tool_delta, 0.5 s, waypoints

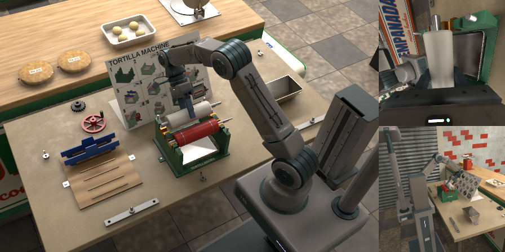R 43 1117 999, 34 72 -61, -34 70 63, 56. Base. Camera 2103, 3 76 65, 100 -4 0

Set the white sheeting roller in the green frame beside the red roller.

R499522524500500500490 B500500500
